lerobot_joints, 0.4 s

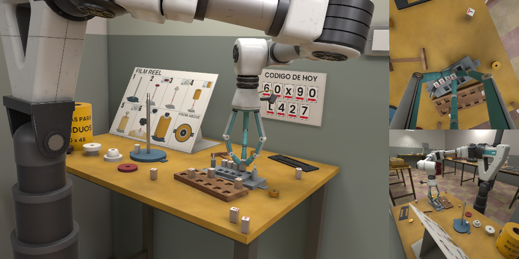R joints 77 52 -89 103 -102 82 19, 482 -195 856, 2 0 -100, -84 -54 -2, 15, tips 0 -16 199, 10 6 198, -12 7 199. Torso joints 379. Base. Camera -329 -737 1162, 73 65 -23, 67 -74 3
{"j1.pos": 77.1, "j2.pos": 52.3, "j3.pos": -88.7, "j4.pos": 103.0, "j5.pos": -102.1, "j6.pos": 81.6, "j7.pos": 19.1, "grip.pos": 8, "thumb_x.pos": 0.0, "thumb_y.pos": -15.7, "thumb_z.pos": 199.3, "index_x.pos": 10.0, "index_y.pos": 6.1, "index_z.pos": 198.3, "middle_x.pos": -11.9, "middle_y.pos": 7.1, "middle_z.pos": 199.3, "t1.pos": 378.8, "forward.pos": 0.0, "left.pos": 0.0, "turn_left.pos": 0.0}

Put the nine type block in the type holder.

{"j1.pos": 76.5, "j2.pos": 52.5, "j3.pos": -88.8, "j4.pos": 102.9, "j5.pos": -102.6, "j6.pos": 80.7, "j7.pos": 18.1, "grip.pos": 0, "thumb_x.pos": 0.0, "thumb_y.pos": -13.7, "thumb_z.pos": 198.2, "index_x.pos": 9.1, "index_y.pos": 5.7, "index_z.pos": 198.0, "middle_x.pos": -9.5, "middle_y.pos": 3.7, "middle_z.pos": 198.3, "t1.pos": 378.8, "forward.pos": 0.0, "left.pos": 0.1, "turn_left.pos": 0.0}
